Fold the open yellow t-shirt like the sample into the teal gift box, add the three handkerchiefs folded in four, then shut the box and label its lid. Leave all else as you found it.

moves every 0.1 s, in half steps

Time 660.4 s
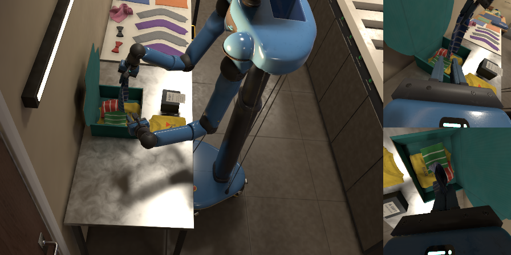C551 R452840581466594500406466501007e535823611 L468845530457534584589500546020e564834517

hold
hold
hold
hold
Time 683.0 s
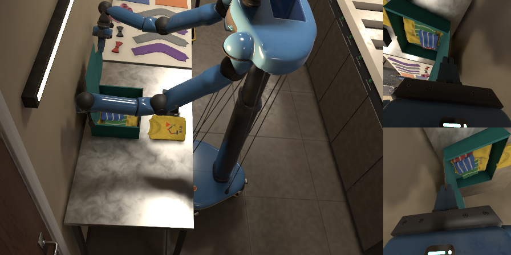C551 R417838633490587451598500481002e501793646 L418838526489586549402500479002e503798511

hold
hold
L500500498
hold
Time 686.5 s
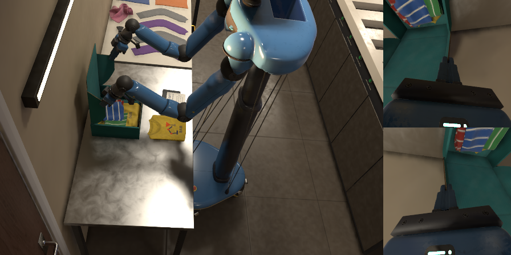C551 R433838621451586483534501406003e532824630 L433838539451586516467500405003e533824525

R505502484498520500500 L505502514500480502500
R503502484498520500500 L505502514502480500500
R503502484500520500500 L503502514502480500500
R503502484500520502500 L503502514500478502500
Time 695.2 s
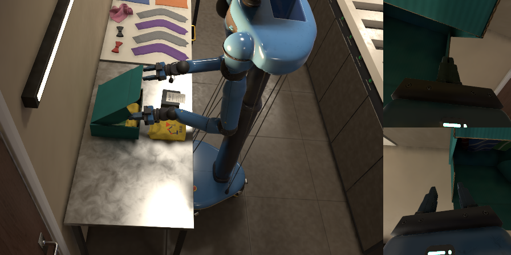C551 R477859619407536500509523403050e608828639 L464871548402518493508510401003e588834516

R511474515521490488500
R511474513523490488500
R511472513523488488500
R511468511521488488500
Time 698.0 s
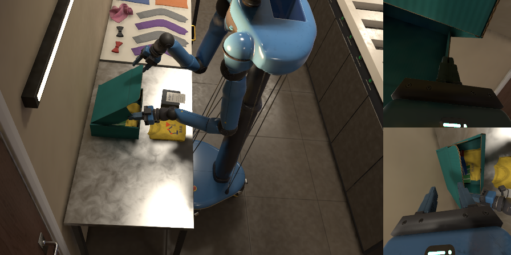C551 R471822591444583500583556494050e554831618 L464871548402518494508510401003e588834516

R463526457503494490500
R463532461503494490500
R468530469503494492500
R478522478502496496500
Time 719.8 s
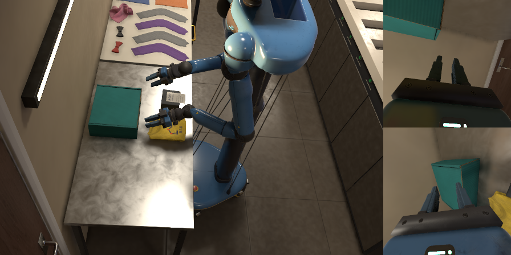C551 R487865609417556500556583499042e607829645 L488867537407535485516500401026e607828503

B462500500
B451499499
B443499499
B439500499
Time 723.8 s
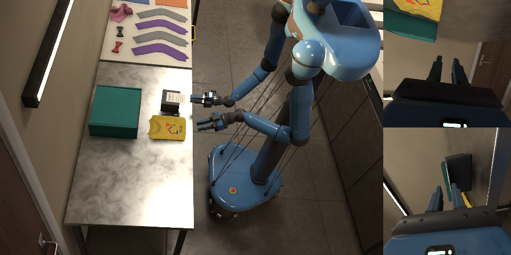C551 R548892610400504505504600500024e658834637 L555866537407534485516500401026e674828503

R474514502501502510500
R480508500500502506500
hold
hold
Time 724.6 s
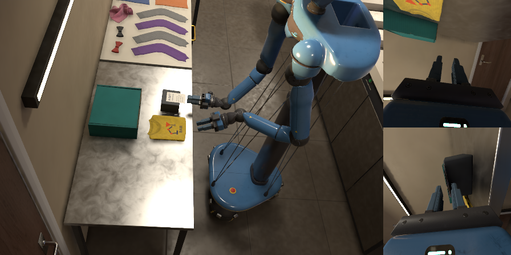C551 R545894610400500506500600500024e651834633 L555866537407534485516500401026e674828503

R492500499
R488500501
R486500503
R484500501
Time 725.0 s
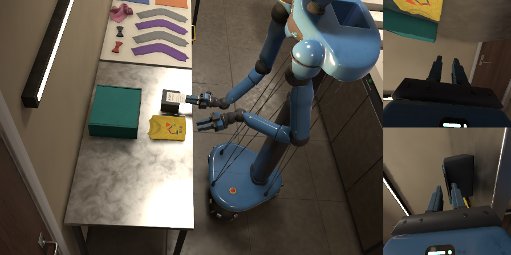C551 R542894611400500506500600500024e649835632 L555866537407534485516500401026e674828503

R482500501
R484500501
R484500501
R488500501
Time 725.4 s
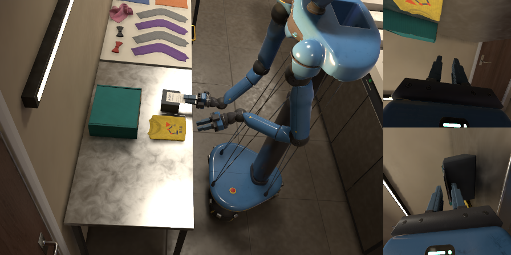C551 R538894611400500506500600500024e646835630 L555867537407534485516500401026e674828503

R492500501
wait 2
R500500500
hold
R500498500500500500492
hold
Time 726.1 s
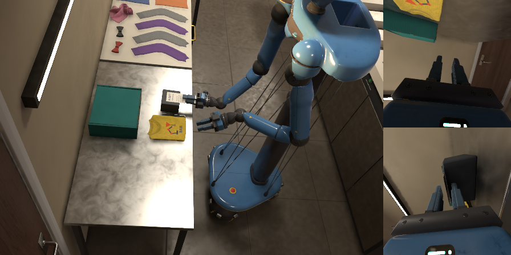C551 R538894611400500506500600500024e645835630 L555867537407534485516500401026e674828503

R500500500
hold
hold
R500500500500500500494
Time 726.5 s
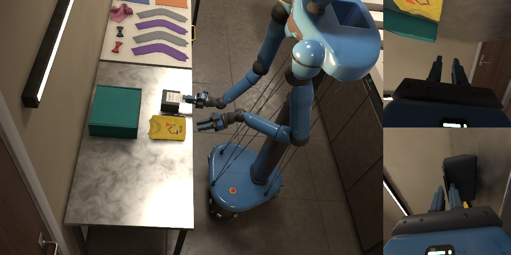C551 R538894611400500506500600500010e645835630 L555867537407534485516500401026e674828503

hold
R500498500500500500497
hold
R500500500500500500497
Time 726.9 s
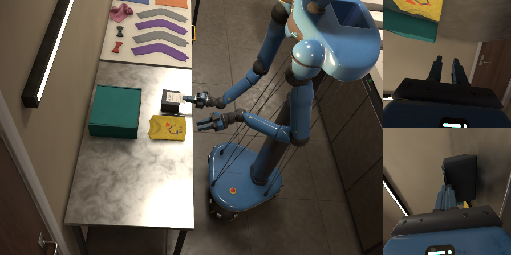C551 R538894611400500506500600500001e645835630 L555866537407534485516500401026e674828503

hold
hold
hold
hold
hold
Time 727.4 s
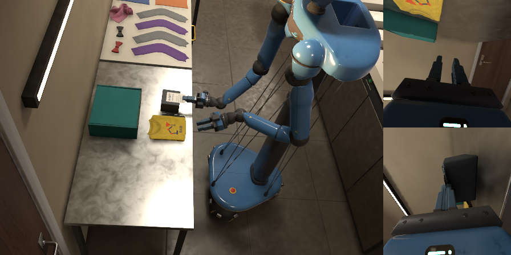C551 R538894611400500506500600500000e645835630 L555866537407534485516500401026e674828503

hold
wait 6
R504500500
R508500499
R512498499
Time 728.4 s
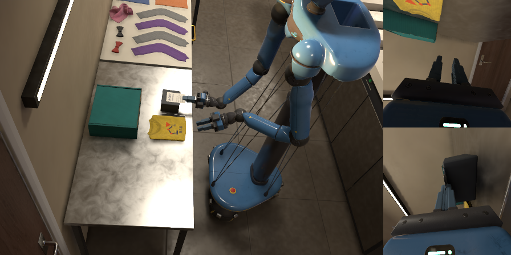C551 R538894611400500506500600500000e645835630 L555867537407534485516500401026e674828503

R516494499
R516492499
R512490499
R510490499
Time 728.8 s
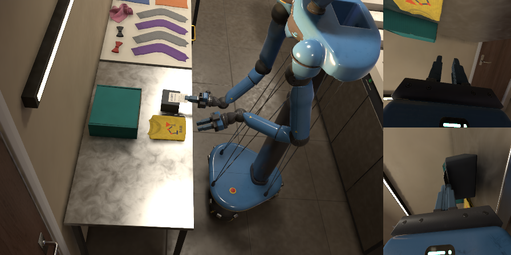C551 R541892611400500506500600500000e649835632 L555866537407534485516500401026e674828503

R512490499
R512486499
R510486501
R506488500
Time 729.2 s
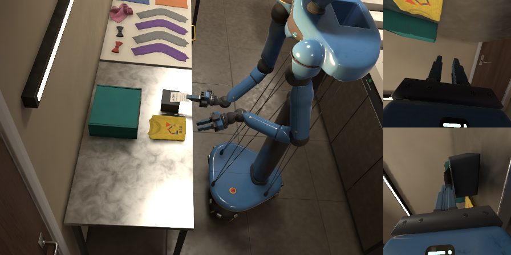C551 R543890611400500506500600500000e653834634 L555866537407534485516500401026e674828503

R504492500
hold
R500496498
hold
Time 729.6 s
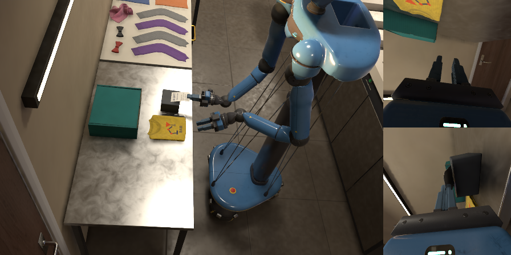C551 R544889610400500506500600500000e654834635 L555867537407534485516500401026e674828503

R500500500
hold
R500498500
R500490500
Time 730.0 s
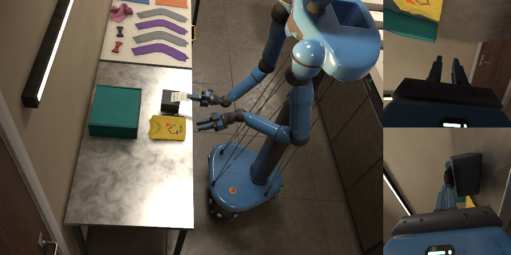C551 R544889610400500506500600500000e654834635 L555866537407534485516500401026e674828503

R502482498
R502472496500498498500
R502466494
R503464492
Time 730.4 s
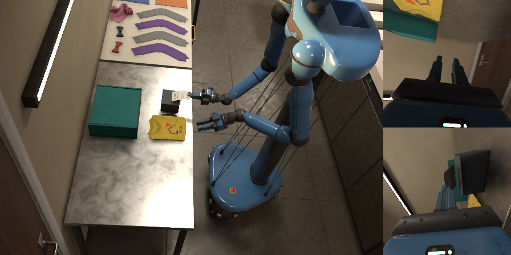C551 R544883610400501505501600500000e658834637 L555867537407534485516500401026e674828503

R501464490500500498500
R499464486
R499466482500498498500
R498468480500498498500
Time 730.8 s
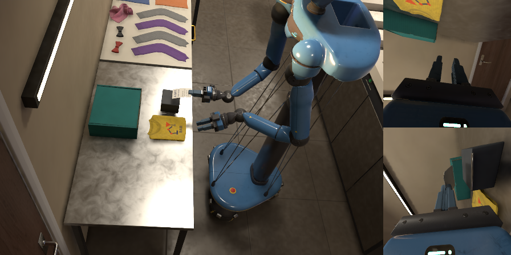C551 R544875607400503504503600500000e662833640 L555867537407534485516500401026e674828503

R496468478500498496500
R496470476
R496470474500500498500
R494472471500500498500
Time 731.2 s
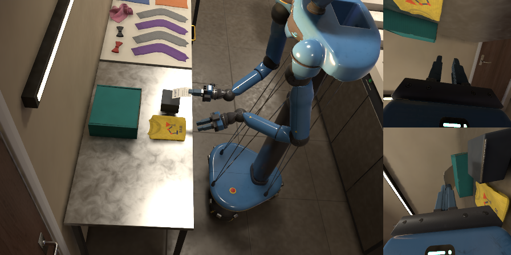C551 R543869601400505504505600500000e661833641 L555866537407534485516500401026e674828503

R492476471498498496500
R492478471
R492478469500498498500
R490480469500498498500
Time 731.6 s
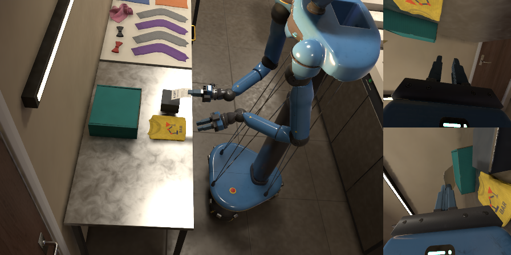C551 R542864595400508502508600500000e659833641 L555867537407534485516500401026e674828503

R490480469500498496500
R491482467
R489484465500498498500
R488490471
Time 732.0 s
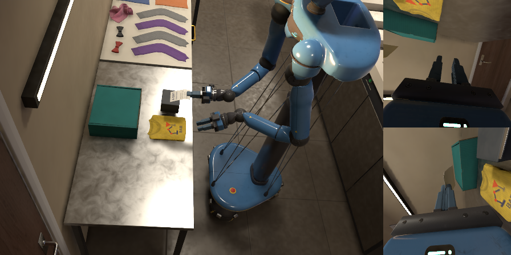C551 R540860587400510501510600500000e655834639 L555866537407534485516500401026e674828503

R492492479500500498500
R497496490
hold
hold
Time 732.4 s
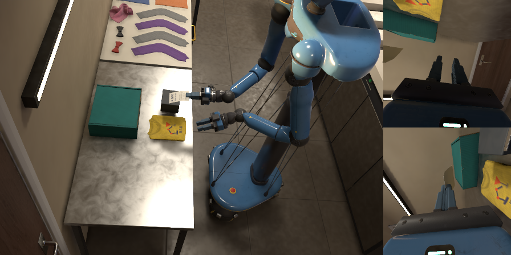C551 R539859585401511501511599500000e653834637 L555867537407534485516500401026e674828503

hold
B503500500
B508500500
B514500500
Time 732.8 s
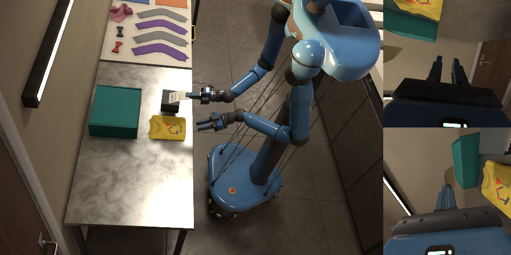C551 R538859585401510501510599500000e652834637 L554866537407534485516500401026e673828503

B520500500
B525500500
B529500499
B533500499
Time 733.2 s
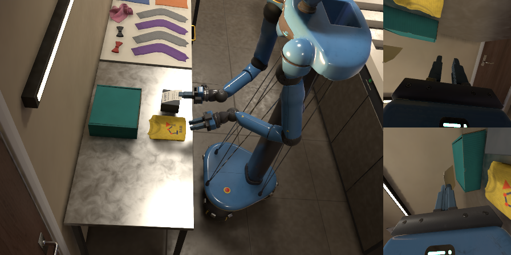C551 R527859585401511501511599500000e642834638 L543866537407534485516500401026e662828503

B537500500
B539500500
B541500499
B541500499
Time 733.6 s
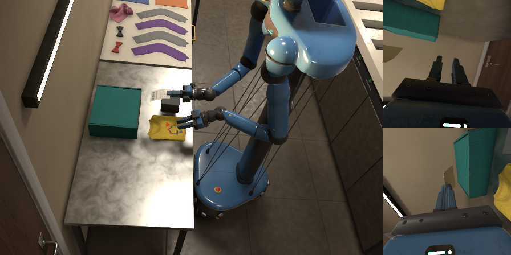C551 R510859585401510502510599500000e624834638 L526866538407534485516500401026e645828503

B541500499
B541500500
B539499500
B536499499
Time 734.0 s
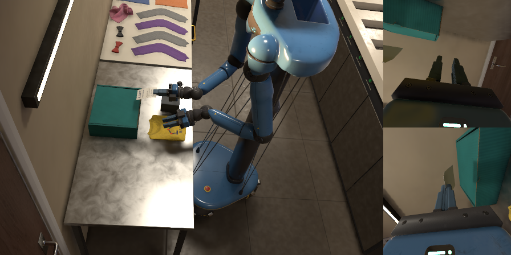C551 R492859586401511502511599500000e607834638 L508867538407534485516500401026e627828504

B533500499
B530500500
B525500500
B519500500
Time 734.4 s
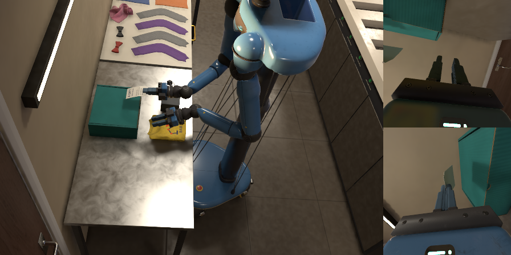C551 R478859586401511502511599500000e593834639 L494867539407534485516500401026e614828504

B514500500
B508500500
hold
hold
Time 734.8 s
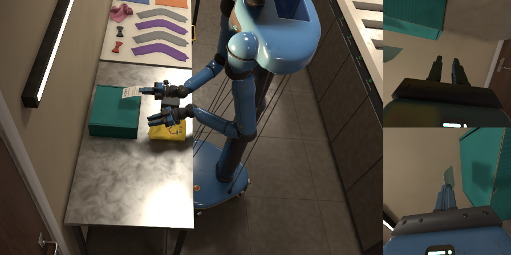C551 R474859586401511502511599500000e589834639 L490867539407534485515500401026e610828504

hold
hold
hold
R492502499500500498500
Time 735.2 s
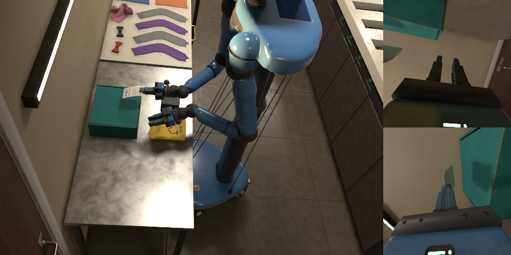C551 R475859586401510502510599500000e590834639 L491866539407534485515500401026e610828504

R486502497
R482502495500500496500
R479502492500498494500
R477504490498498494500
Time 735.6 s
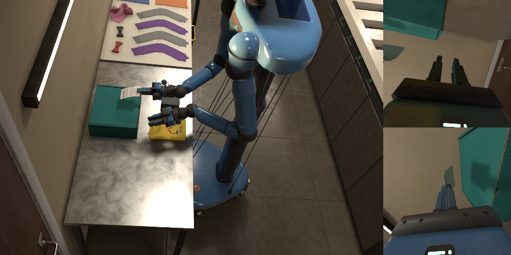C551 R471860585401513501513599500000e587834636 L491866539407534485516500401026e610828504

R475506492498500494500
R474508494500500494500
R476508494500500494500
R477508492500500494500
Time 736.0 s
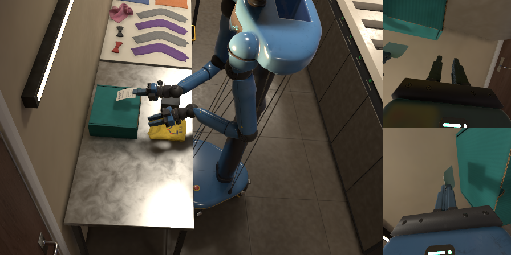C551 R465861584402518501518598500000e584835633 L490867539407534485515500401026e610828504

R478508494500498494500
R478510494498498494500
R478510494498500494500
R476510494500500494500
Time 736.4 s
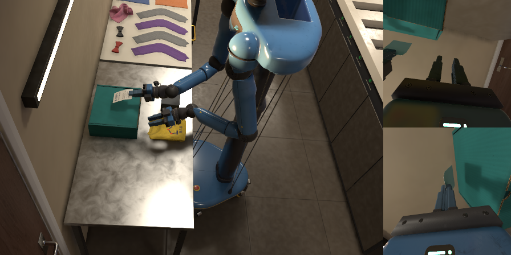C551 R460863582402522500522598500000e580835630 L491866539407534485516500401026e610828504

R476512494500500494500
R476514494500500494500
R474516496501500492500
R474518496499500492500
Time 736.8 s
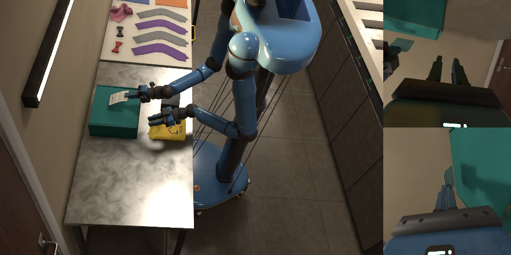C551 R455867581404527501527596500000e575834626 L491867539407534485516500401026e610828504

R476518496500500494500
R482520497501500492500
R486518497499500492500
R490518497499500492500
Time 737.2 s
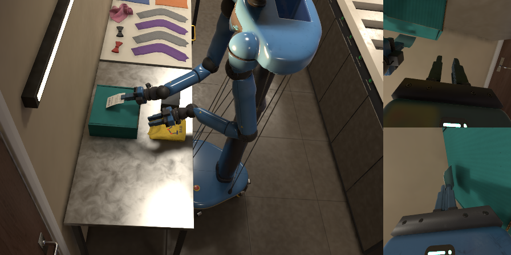C551 R450871580405532501532595500000e570834624 L490867539407534485516500401026e610828504

R496518500501500490500
R502518500501500488500
R504518500501500488500
R504516500499500486500
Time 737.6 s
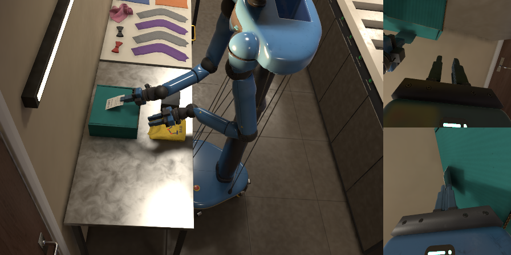C551 R450875580408540501540592500000e569833623 L491867539407534485515500401026e610828504

R506516500499500486500
R506516500499500486500
R504516498499500486500
R504514498501500486500
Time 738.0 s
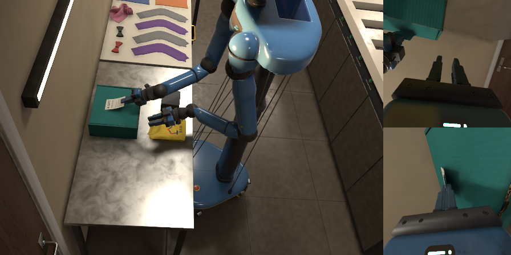C551 R451879580413549500549587499000e568833622 L491867539407534485515500401026e610828504

R504514500501500486500
R504514500499500486500
R502512500499500486500
R502510500499500484500
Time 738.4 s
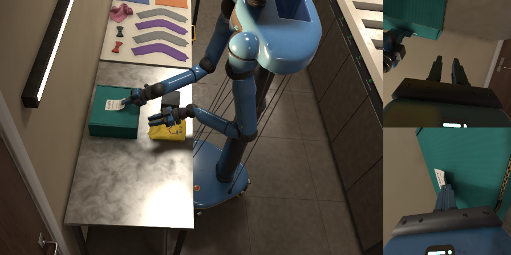C551 R452882580419558501558581500000e566833621 L491867539407534485516500401026e610828504

R500510500499500486500
R500508500501500490500
R500506500501500492500
hold
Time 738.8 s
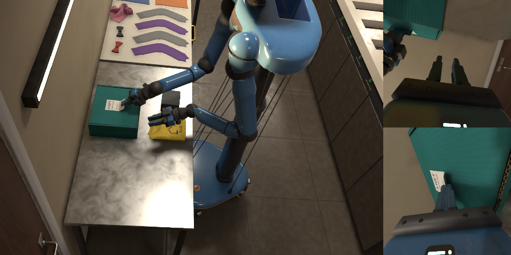C551 R452884580424565501565576500000e564832620 L490867539407534485515500401026e610828504

hold
hold
R500500500500500500513
hold
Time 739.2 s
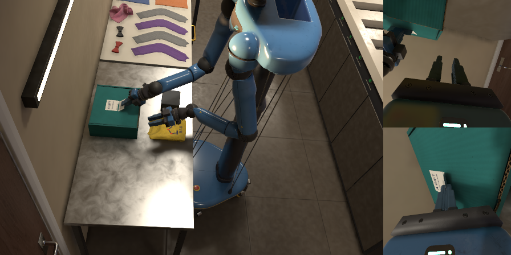C551 R452884580424566501566576500000e564832620 L491866539407534485515500401026e610828504

hold
hold
hold
hold
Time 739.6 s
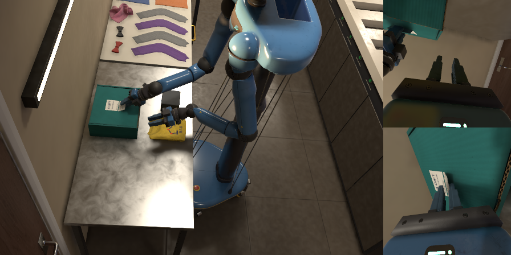C551 R452884580425566501566575500013e564832620 L490867539407534485515500401026e610828504

hold
hold
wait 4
R504496500
R506494500
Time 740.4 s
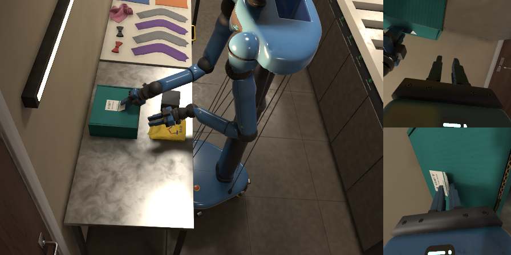C551 R452883580425566501566575500013e564832621 L490867539407534485515500401026e610828504

R508494501
R512494501
R512492499
R512490499
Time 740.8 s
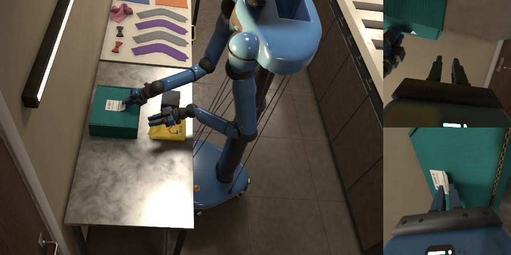C551 R454882580425566501566575500013e566833621 L491867539407534485515500401026e610828504

R512490501
R512490501
R512492501
R510492501
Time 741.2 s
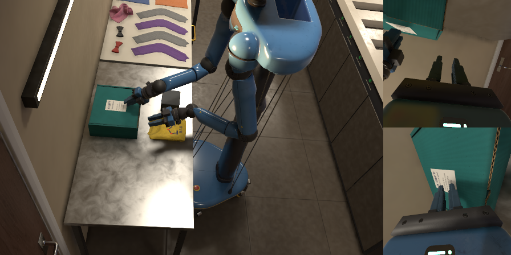C551 R457880580425566500566575500013e568833623 L491867539407534485515500401026e610828504

R508492499
R506494498
hold
hold
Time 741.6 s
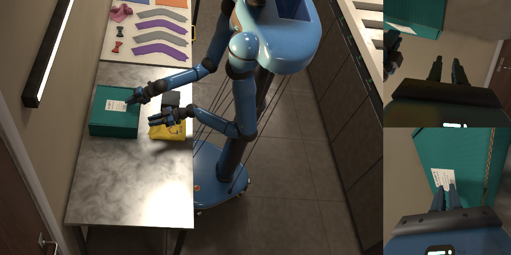C551 R458879580425566501566575500013e569833623 L491867539407534485515500401026e610828504

R500498500
hold
R500500500500500498496
R500500500500500494500
